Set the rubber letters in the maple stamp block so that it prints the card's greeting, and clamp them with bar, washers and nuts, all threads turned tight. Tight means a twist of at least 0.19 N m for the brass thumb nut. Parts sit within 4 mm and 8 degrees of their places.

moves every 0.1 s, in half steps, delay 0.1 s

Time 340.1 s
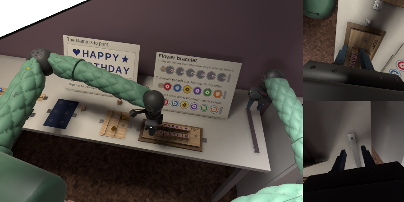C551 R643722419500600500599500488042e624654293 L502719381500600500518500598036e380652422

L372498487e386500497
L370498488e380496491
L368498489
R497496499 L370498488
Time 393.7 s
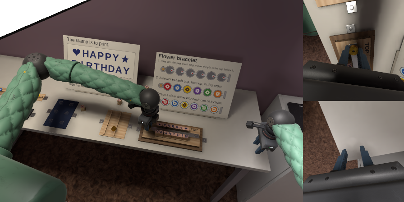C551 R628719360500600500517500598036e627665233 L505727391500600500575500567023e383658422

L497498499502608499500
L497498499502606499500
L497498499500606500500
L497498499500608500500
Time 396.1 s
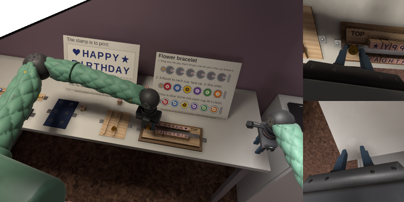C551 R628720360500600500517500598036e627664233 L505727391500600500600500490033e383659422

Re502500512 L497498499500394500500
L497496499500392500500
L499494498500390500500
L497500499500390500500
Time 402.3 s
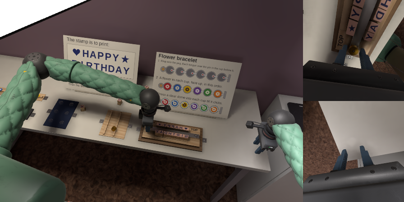C551 R628720360500600500517500598036e627664233 L505727391500600500490500400035e383658422

L497466497499498498503
L496468499499492498500
L494478500499480496500
L491490499497468492500
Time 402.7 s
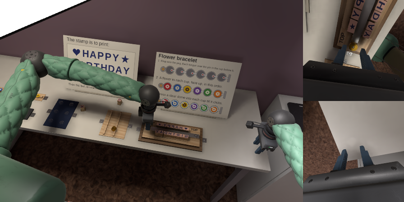C551 R628719360500600500517500598036e627664233 L505721391501600499497499400038e382655422

L485496499497456491500
L480498499496446489500
L478498497494444489500
L475496501491444488500
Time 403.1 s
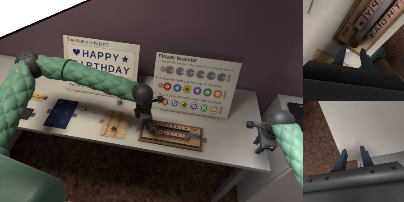C551 R628719360500600500517500598036e627664233 L501721391509600498534495406038e374658422

L468496499490442489500
L464498500490444489500
L460498500488444490500
L458496501488444490500
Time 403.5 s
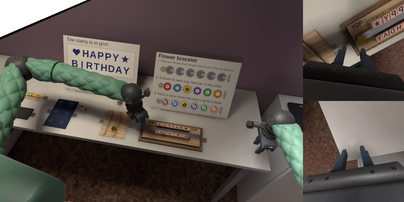C551 R628719360500600500517500598036e627664233 L494721391519598496569484430038e360662422

L453496500486444490500
L452496498483444489500e434520488
L453496500481444490500
L453496500481444490500
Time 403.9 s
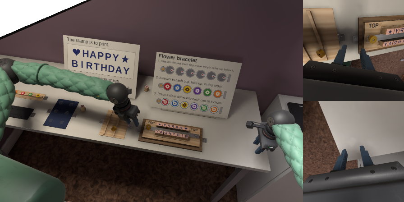C551 R628719360500600500517500598036e627664233 L483720392530595494591470472038e345666419

L453498500479446490500
L453498500478446491500
L453496500478448491500
L451496501476446492500e435520473
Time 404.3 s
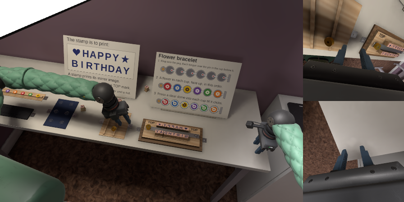C551 R628719360500600500517500598036e627664233 L474720392538592493592463511038e329671414

Re502494512 L453496500476448492500e437518472
L453496500474448493500e436518470
L455500499471448491500e442524468
L458494501471448491500e442518468
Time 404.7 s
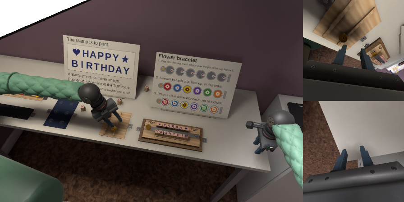C551 R628719360500600500517500598036e627664233 L465720392546588492577465553038e313675407

Re502500512 L461498499469450492500e448520468
L466496500468450493500
L472494500468452493500
L476500498468454493500
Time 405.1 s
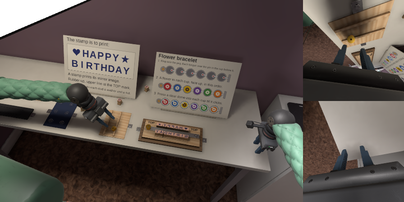C551 R628720360500600500517500598036e627664233 L457720392555583490545480587038e302678399

L481496501468456495500
L485496499470460494500
L489502500477470496500
L491508499484482497500e491506493
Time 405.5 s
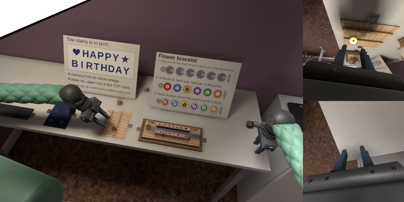C551 R628719360500600500517500598036e627664234 L454720393561579489520498598038e295681394

L495506498491490499500
L497502499
hold
L497498499
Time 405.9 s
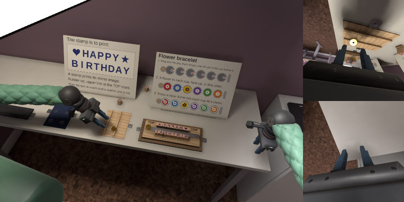C551 R628720360500600500517500598036e627664234 L454721393561578489517500599038e294681394

hold
L503504497
L511516496499500498500
L519526495
L524532496501502497500
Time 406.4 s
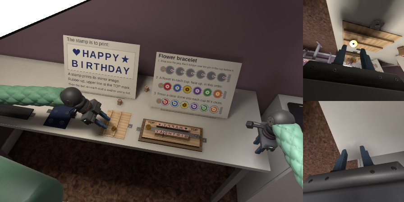C551 R628719360500600500517500598036e627664234 L456724392562578489517501598038e296684395

L525532493
L523530494
L518520496
L509512497
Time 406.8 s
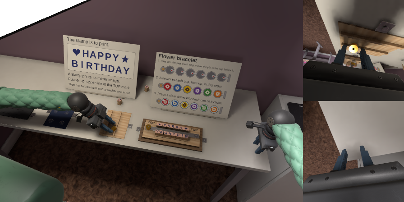C551 R628720360500600500517500598036e627664234 L462731391562577488518500598038e301688397

L503506497
hold
hold
L497496499500500500462
hold
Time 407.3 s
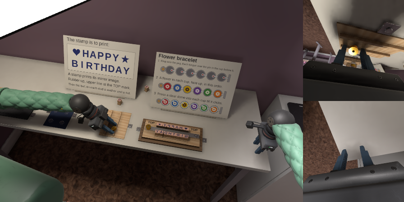C551 R628719360500600500517500598036e627664234 L462732391562577489518500598038e302689398

hold
hold
hold
hold
L499482498
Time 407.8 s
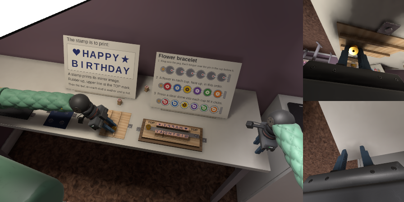C551 R628720360500600500517500598036e627664234 L462732391562577488518500598025e302689398

L499464498e505482507
L502446499499496498500e503472509
L506438500499490496500
L517452500496478495500
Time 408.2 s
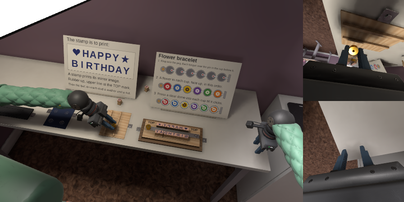C551 R628720360500600500517500598036e627664233 L463722391563577490515500599025e302684399

L530472500495466493500
L545488501495454491500
L556494501492446490500
L566496499490442489500
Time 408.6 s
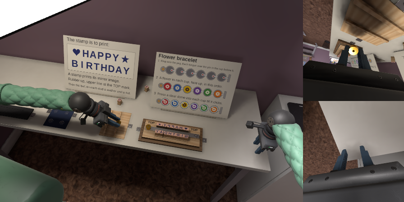C551 R628719360500600500517500598036e627664234 L475719392568573511477507597025e311688403

L574496499488442490500
L578498497486442490500e620560537
L578496497486442490500e631558533
L575496496485444493500e640554528
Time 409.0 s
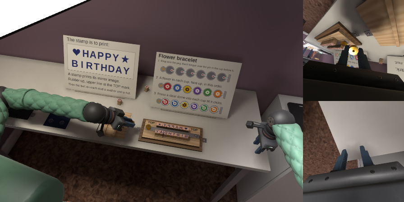C551 R628720360500600500517500598036e627664234 L492719391564570532440520577025e335701411

L576500493483442494500e649552522
L575498496482444496500e650544514
L574498494482444496500e648540503
L576500492479444495500e647536495
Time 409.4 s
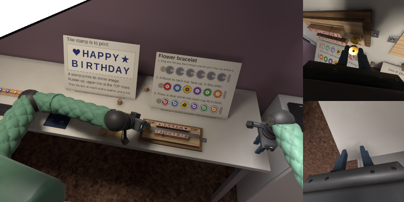C551 R628720360500600500517500598036e627664234 L507719391551574544417530547025e367711414

L575500490477446496500e641526491
L573500490476448498500e630484501
L573498490474446499500e621436511
L573498490474446499500e615414511
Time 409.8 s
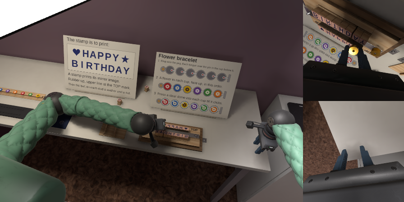C551 R628720360500600500517500598036e627664234 L524720389534581548407536504025e395707414

L572498487472448500500e606412504
L574500486470450498500e600424495
L574498486470450498500e599468479
L575500483468450501500e602508465
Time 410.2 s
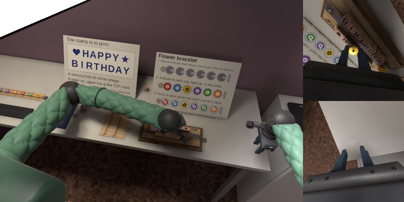C551 R628720360500600500517500598036e627664234 L541720386516591538414532460025e417692413

L573500484468452501500e594496466
L569498484467452502500e584490467
L562494484467454502500e573480471
L550500484467458502500e558482477
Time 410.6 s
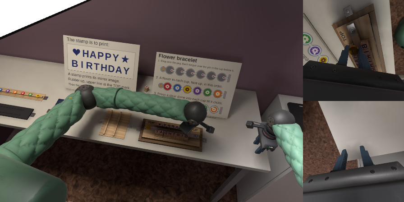C551 R628720360500600500517500598036e627664234 L557721383502599515437513423025e434690406

L538500486470462500500e543478482
L526506490477470502500e531492485
L515510495485482501500
L505510496
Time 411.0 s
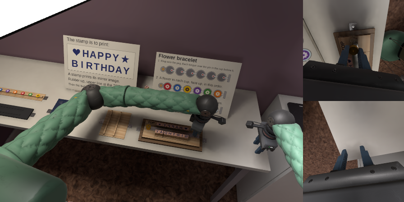C551 R628720360500600500517500598036e627664234 L563723381500600501453500412025e440688404

hold
hold
hold
L497496497
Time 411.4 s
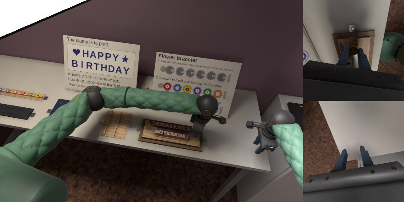C551 R628719360500600500517500598036e627664234 L563723381500600500453500412025e440689404

L498498494
L498500494
L496502495
L497502497
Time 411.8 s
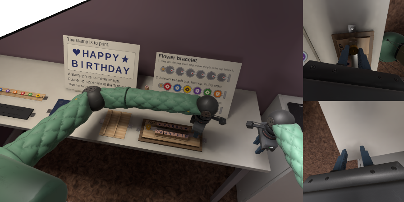C551 R628720360500600500517500598036e627664234 L563724380500600500453500412025e440689404

L497502499
L497502499
L497504499
L497504499
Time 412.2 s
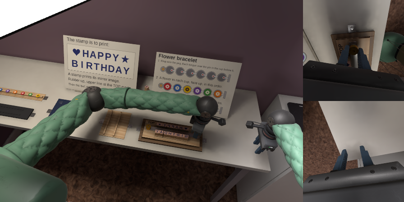C551 R628719360500600500517500598036e627664234 L563725380500600500453500412025e440690404

L497504499
hold
L499500498
L497496499
hold
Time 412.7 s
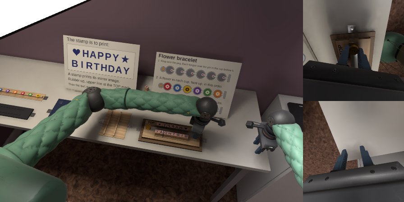C551 R628720360500600500517500598036e627664234 L563726380500600500453500412024e440690404

hold
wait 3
L499496498500544500500
L499498498500590500500
L499498498499608498500
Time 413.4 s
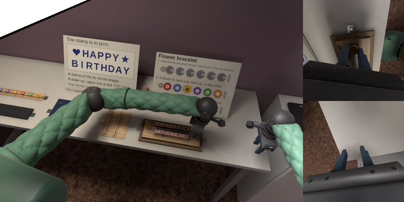C551 R628719360500600500517500598036e627664234 L563726380500600500435500424024e440688404

L499498498500608500500
L499498498502608499500
L499498498501608497500
L497498499500608500500e509492497
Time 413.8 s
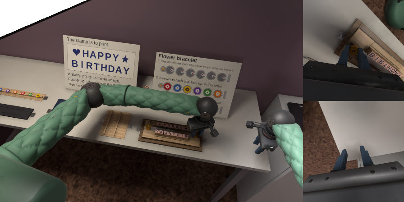C551 R628720360500600500517500598036e627664234 L563726380500600500400500506024e439682405

L499498498500608500500
L499498498499610498500
L499498498499610498500
L497498499499608498500
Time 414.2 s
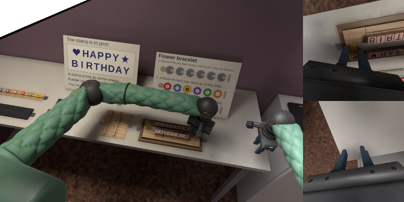C551 R628719360500600500517500598036e627664234 L563726380500600500428500569024e439679406

L497498497499610498500
L497498497499610498500
L497498497499610498500
L497498497500606500500e511502494
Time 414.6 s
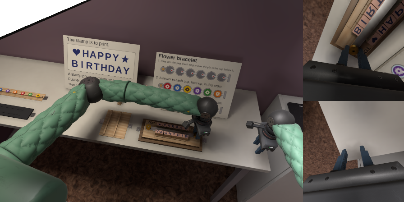C551 R628720360500600500517500598036e627664234 L563726380500600500502500600024e439676406

L497498497500608500500
L497498497500608500500
L497498497500610500500
L497498497499610498500
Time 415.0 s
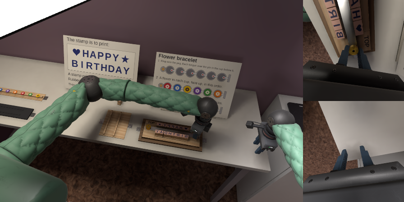C551 R628719360500600500517500598036e627664234 L563726380500600500574500568024e439674406

L497498497499610498500
L497498499500610500500
L497498499502608499500
L497498499501608497500
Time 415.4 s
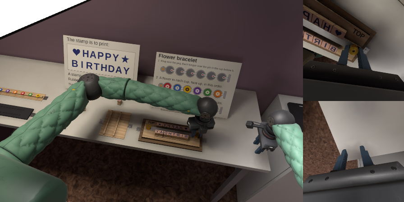C551 R628719360500600500517500598036e627664234 L563727380500600500600500492024e439671407

L497498499500608500500e511506494
L497498499500608500500
L497498499499610498500
L497498499500610500500
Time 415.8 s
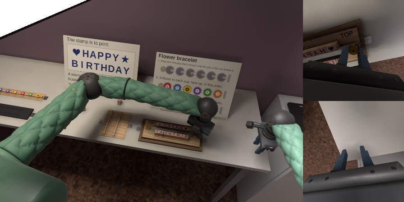C551 R628719360500600500517500598036e627665234 L563727380500600500563500423024e439671407

L497498499500610500500
L497498499499586498510
L497498499500546500508
hold
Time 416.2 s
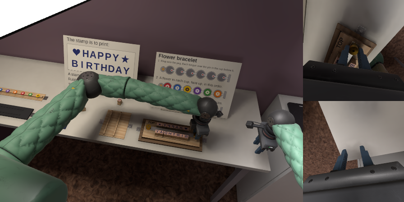C551 R628719360500600500517500598036e627665234 L563727380500600500499500400035e439669407

hold
L497496499499478498500
L497496499499436498500
L498496501500402500500
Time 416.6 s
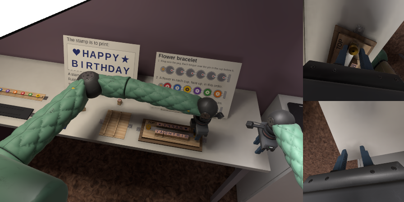C551 R628719360500600500517500598036e627665234 L563727380500600499510499401032e439670407

L499496498500390500500e514516491
Re502492510 L499496498500386500500
L497496497500390500500
L497500499500390500500
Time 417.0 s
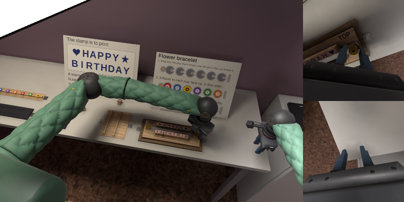C551 R628720360500600500517500598036e627664233 L563727380500600500586500448032e439672407

L500494500500390500500
L497498499500388500500
L497496499500388500500
L497496499500388500500
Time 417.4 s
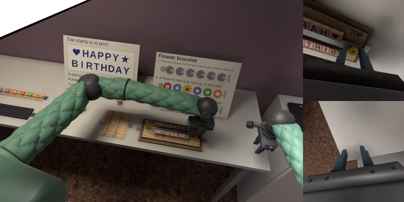C551 R628719360500600500517500598036e627664234 L563727380500600500598500518032e439673407

L497496499500388500500
L497496497500388500500
L497498497500388500500e512522491
L497498499500390500500
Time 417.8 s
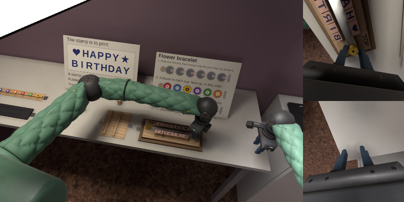C551 R628720360500600500517500598036e627663234 L563726380500600500552500585032e439675406

L497498499500388500500
L497496499500390500500
L499496498500386500500
L499496498500388500500
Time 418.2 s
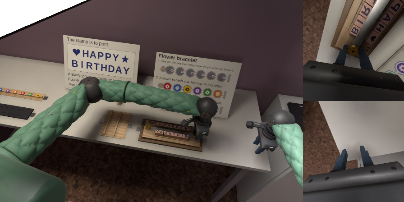C551 R628720360500600500517500598036e627663234 L563727380500600500461500592032e439678406

L497496499500390500500e514524491
L497496499500388500500
L497498499500388500500
L497496499500390500500
